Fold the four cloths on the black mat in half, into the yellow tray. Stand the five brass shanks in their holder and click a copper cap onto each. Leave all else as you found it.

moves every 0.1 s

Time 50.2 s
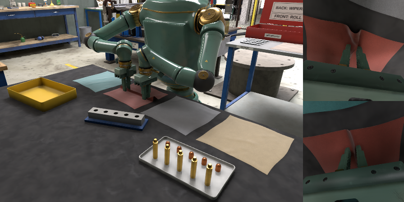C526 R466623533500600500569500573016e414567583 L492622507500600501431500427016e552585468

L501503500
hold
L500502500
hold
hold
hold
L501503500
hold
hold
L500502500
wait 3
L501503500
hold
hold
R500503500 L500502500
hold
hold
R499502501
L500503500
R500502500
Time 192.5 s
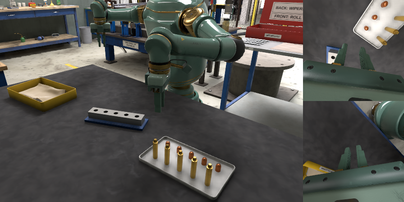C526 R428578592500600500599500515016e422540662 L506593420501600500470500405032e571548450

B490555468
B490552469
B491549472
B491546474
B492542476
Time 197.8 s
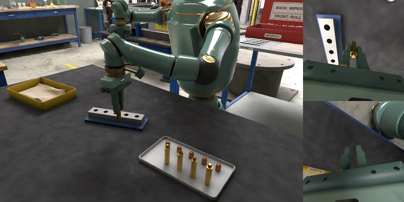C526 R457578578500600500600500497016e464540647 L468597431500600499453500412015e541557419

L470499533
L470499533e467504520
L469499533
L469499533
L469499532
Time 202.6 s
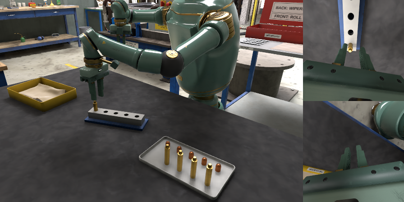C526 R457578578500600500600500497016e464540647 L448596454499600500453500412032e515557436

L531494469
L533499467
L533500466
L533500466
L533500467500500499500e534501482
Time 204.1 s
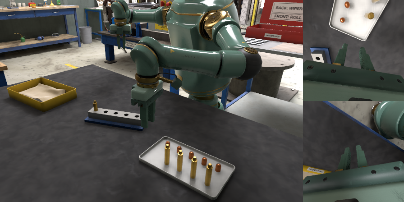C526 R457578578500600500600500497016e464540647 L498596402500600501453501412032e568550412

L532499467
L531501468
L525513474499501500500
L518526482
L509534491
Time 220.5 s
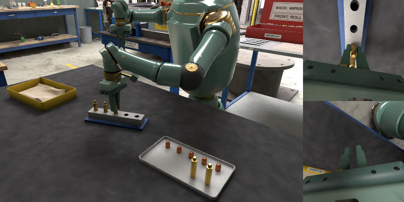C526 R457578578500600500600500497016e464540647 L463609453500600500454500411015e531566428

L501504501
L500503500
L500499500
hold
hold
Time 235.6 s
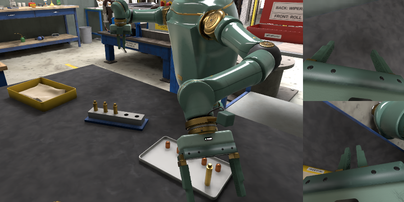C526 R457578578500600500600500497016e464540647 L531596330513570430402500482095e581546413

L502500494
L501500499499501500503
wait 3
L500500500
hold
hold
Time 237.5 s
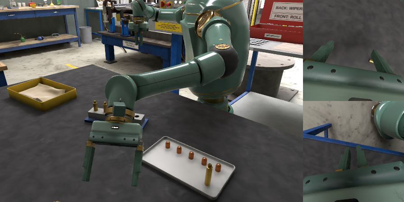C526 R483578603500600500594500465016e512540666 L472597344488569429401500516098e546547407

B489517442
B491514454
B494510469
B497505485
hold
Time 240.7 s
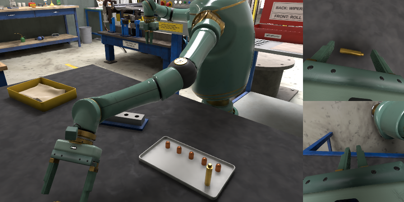C526 R496578611500600500587500452016e534540670 L446615348480569431404500528095e522558414

L500502500500500500497
L500504499
L500506499
L500507499501500500500
L500507499
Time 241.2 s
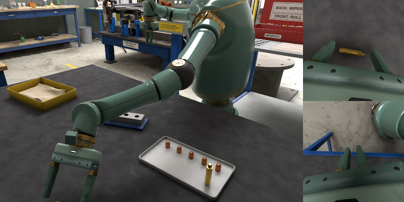C526 R496578611500600500587500452016e534540670 L446618348480570431404500528092e521559415

L500505499500499501500
L501503499
L501501500500500500500
L500500500
L500500500
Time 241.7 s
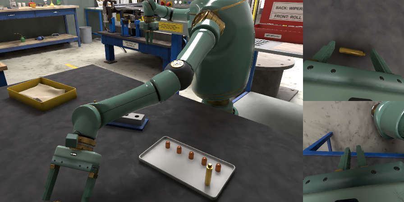C526 R496578611500600500587500452016e534540670 L446619348480570431404500527092e520560416

hold
hold
L501500500
L501502500
L500503500
L500503500
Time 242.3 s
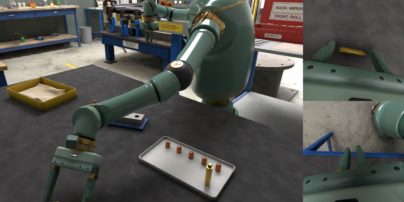C526 R496578611500600500587500452016e534540670 L446620348480570431404500527092e520561416

L500503500
L501503500
L500503500
L500502500
L500501500
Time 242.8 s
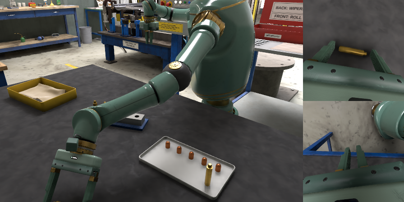C526 R496578611500600500587500452016e534540670 L446622348480570431404500527092e519562417

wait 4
L501501500
L501502500
hold
L500501500
L500499500
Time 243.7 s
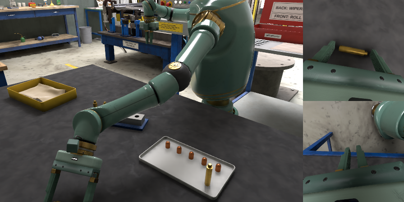C526 R496578611500600500587500452016e534540670 L446623348480570431404500527092e519562417

hold
L500499500
hold
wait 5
L500499501500500500460
L500499501500500500460
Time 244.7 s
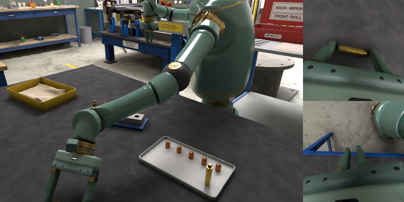C526 R496578611500600500587500452016e534540670 L446622348480570431404500527075e519562417

L500499500500500500460
L500500499500500500490
L501500500500500500490
L501500500500500500490
hold
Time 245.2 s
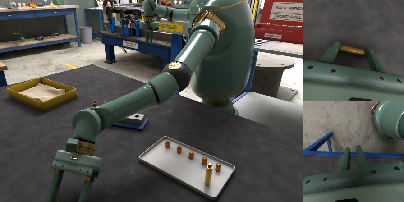C526 R496578611500600500587500452016e534540670 L446622348480570431404500527071e519562417

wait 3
L500497500
L500494500
L501488501
L502485503501502499500
L504486507502506497500
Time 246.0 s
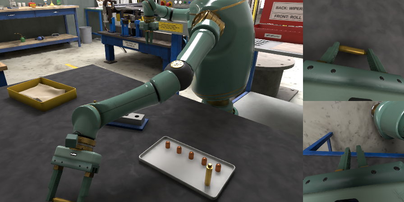C526 R496578611500600500587500452016e534540670 L446619348480570432404500528071e521560415

L505490511503510495500
L506494514504512494500
L507498515504513493500
L507499515505513493500
L507499515505513493500
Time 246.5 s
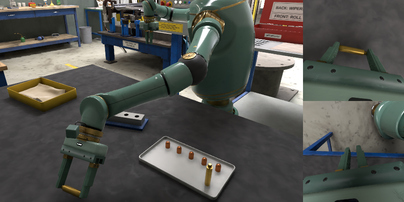C526 R496578611500600500587500452016e534540670 L449616355475577441412508548071e530553409

L507499515504513493500
L507500515504513493500
L507500515505512493500
L507499515505512493500
L508499515504513493500
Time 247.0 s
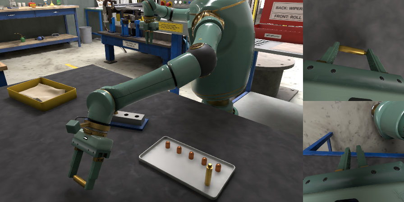C526 R496578611500600500587500452016e534540670 L453616363472584453427513567071e534545406

L508499515504513493500
L508499515504513493500
L507498515504512493500
L508499514504512493500
L508499515505512493500
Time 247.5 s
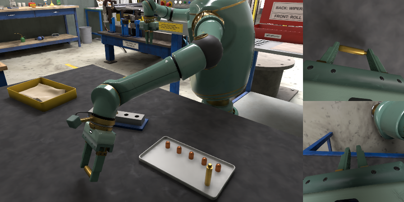C526 R496578611500600500587500452016e534540670 L457616371474590466446516583071e537539405

L509499514504513493500
L509499515504513493500
L508499515504512493500
L508498514504512493500
L508499515504512493500
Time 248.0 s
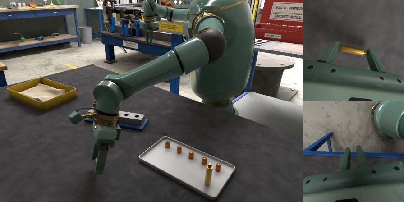C526 R496578611500600500587500452016e534540670 L461616378479595478469515594071e538535405

L509499515505512493500
L509499514504512493500
L509498514504513493500
L509498515504513493500
L509498515504512493500
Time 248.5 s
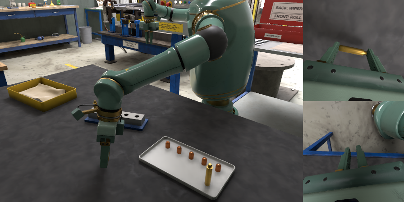C526 R496578611500600500587500452016e534540670 L465615386487599490493510599071e539533404

L509499514504512493500
L509499514505512493500
L509500514505512493500
L509503513504512494500
L507508510502509495500
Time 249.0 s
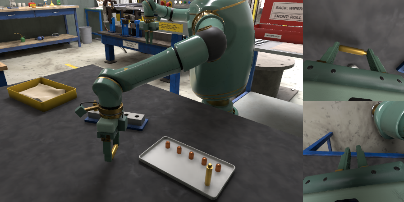C526 R496578611500600500587500452016e534540670 L470616393498600499516501599071e539534405

L504513506501505497500
L501511502
L501507500
hold
hold
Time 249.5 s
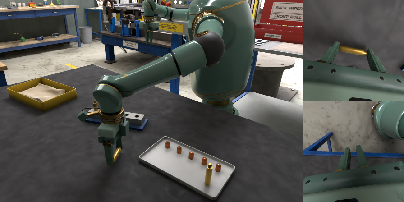C526 R496578611500600500587500452016e534540670 L471620395500600500520500598071e538537405

L500500500
hold
hold
hold
L500500500
L500501500
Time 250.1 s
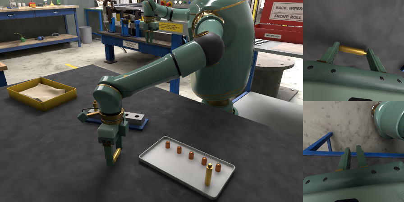C526 R496578611500600500587500452016e534540670 L471621395500600500520500598071e538538405

L501502500
L501502500
L501502500
L500501500
L500501500
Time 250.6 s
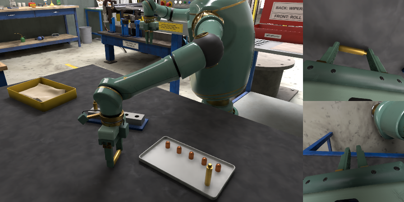C526 R496578611500600500587500452016e534540670 L471622395500600500520500598071e537538405

L500501500
L501502500
L501502500
L500499500
hold
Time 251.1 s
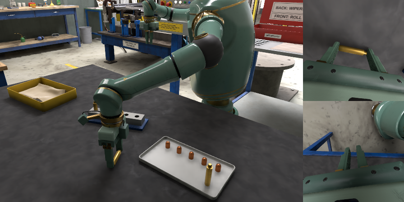C526 R496578611500600500587500452016e534540670 L471623395500600500520500598071e537539405

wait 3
L501499500
L501499500500500500510
L501499500500500500505
hold
hold
L500500500500500500508
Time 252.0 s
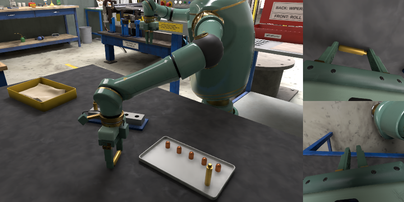C526 R496578611500600500587500452016e534540670 L471623395500600500520500598076e537539405

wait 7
L501500500
hold
hold
L501499500
L501497500
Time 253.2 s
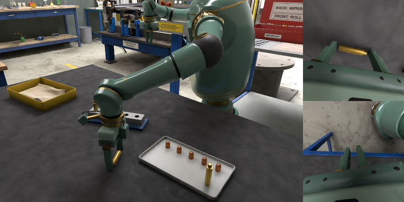C526 R496578611500600500587500452016e534540670 L471623395500600500520500598084e537539405

L501494500
L500489500
L500485501500499500497
L500484501499497502500
L500485500498493504500
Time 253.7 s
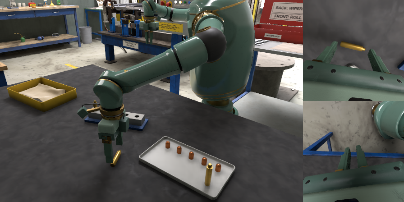C526 R496578611500600500587500452016e534540670 L471617395498600499517502599081e538535405

L500490501497489505500
L499495501496487507495
L499498501496486508500
L499498501496485508497
L500498501496485507500
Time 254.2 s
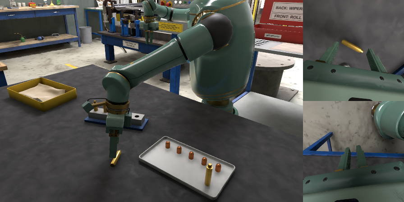C526 R496578611500600500587500452016e534540670 L470614395488599490491509599073e541526405

L499499501496486507497
L499499500495486508500
L500499501495485508500
L500498501495485508500
L500498501496485508495
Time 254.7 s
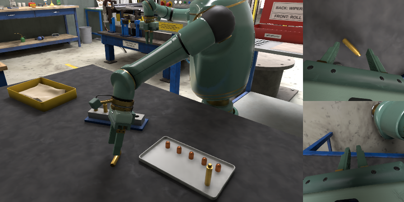C526 R496578611500600500587500452016e534540670 L470614395479595476463515592065e542522405

L500499500496485507500
L500498500495485507497
L500498501495485508500
L501498500495485508497
L502499500495485507500
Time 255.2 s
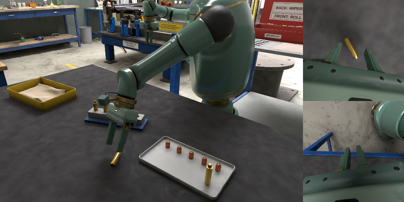C526 R496578611500600500587500452016e534540670 L470613395475589462438516577059e542521405

L501499500495485507497
L501499501496485508500
L501498501496485508497
L501498500495485507500
L501499500495485507497
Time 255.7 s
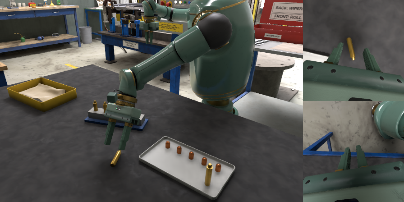C526 R496578611500600500587500452016e534540670 L470613396477582448418512556050e541526405

L502499500495485508500
L502498500495485508497
L502498501495485507500
L502499501495486507500
L502499501496487507500
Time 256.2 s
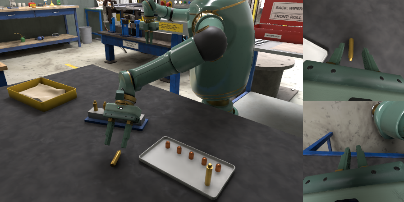C526 R496578611500600500587500452016e534540670 L471612396482574435405504531047e539534404

L502498500496488506497
L502499500497491504500
L501500500498495502500
L501499500499498501500
L501499500
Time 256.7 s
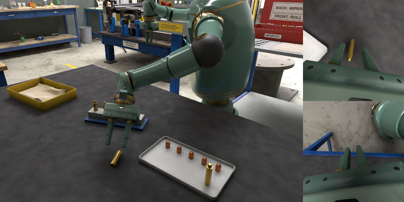C526 R496578611500600500587500452016e534540670 L472612396485571431402500520044e538539405

hold
hold
L500501500
L500503500500500500496
L501507499500499500500
L501510499500499500496
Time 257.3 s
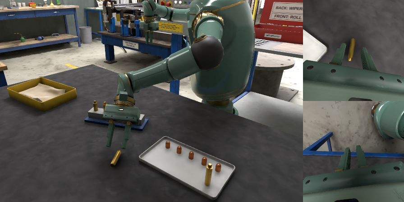C526 R496578611500600500587500452016e534540670 L472614396486571431402500519037e537540405

L501512499
L501513500500499500497
L501513499
L501511499
L501508499
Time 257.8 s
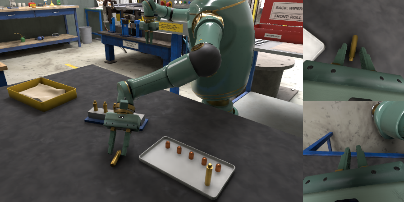C526 R496578611500600500587500452016e534540670 L472620395487571430402500518034e537545406

L501504500
L501502500
hold
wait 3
L500501500
L500502500
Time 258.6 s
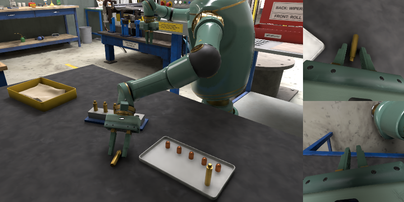C526 R496578611500600500587500452016e534540670 L472622395487571430402500518034e537546406

L500502500
L501501500
L500499500
hold
hold
L501500500
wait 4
L501499500
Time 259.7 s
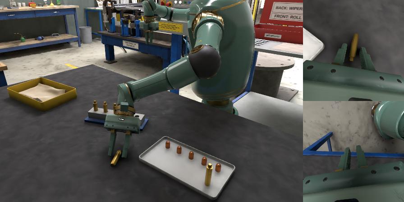C526 R496578611500600500587500452016e534540670 L472622395487571430402500518034e537547406

hold
L500499500
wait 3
L500500500500500500466
hold
hold
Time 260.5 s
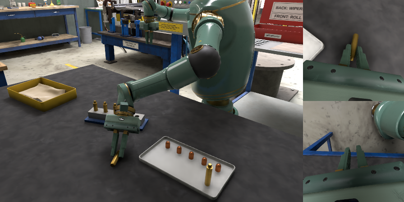C526 R496578611500600500587500452016e534540670 L472622395487571430402500518015e537547406

L501499500
hold
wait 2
L500496500
L500492500
L501484500
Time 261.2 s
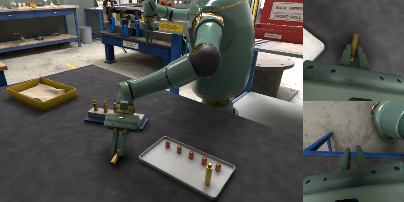C526 R496578611500600500587500452016e534540670 L472620395487571431402500519015e537546406

L501478501
L500472502502499500500
L500470505505497501500
L499474509509496502500
L499481513512495503500
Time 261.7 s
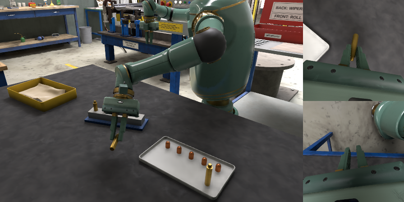C526 R496578611500600500587500452016e534540670 L472607398488577437401497515015e538535405

L499486514514494503500
L499489515515494503500
L498491515515494504500
L498492515515494504500
L499492515515494503500
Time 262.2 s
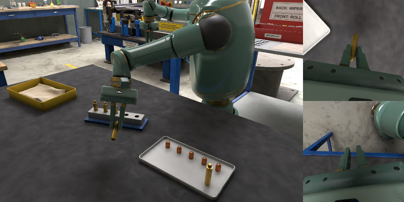C526 R496578611500600500587500452016e534540670 L471602406489590458401488501015e541527405

L499492515515494503500
L499493515515495503500
L499493516514495504500
L500493517514494504500
L500493517515494503500
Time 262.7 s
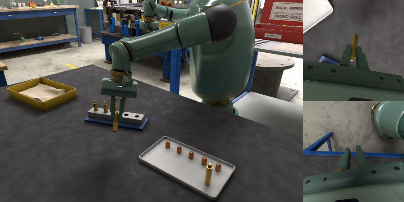C526 R496578611500600500587500452016e534540670 L470598414486597481402484487015e544521405

L501495517515494503500
L501495517515494503500
L502496518515494503500
L502496518515495504500
L502497518514495504500
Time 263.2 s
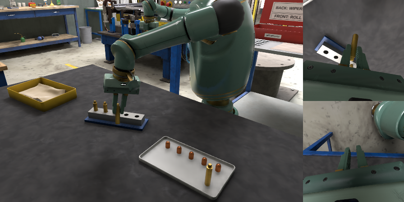C526 R496578611500600500587500452016e534540670 L471596424481598506405483473015e547517405

L503497519514494503500
L504498519515494503500
L504499519515494503500
L503499519515494503500
L503498519514495503500
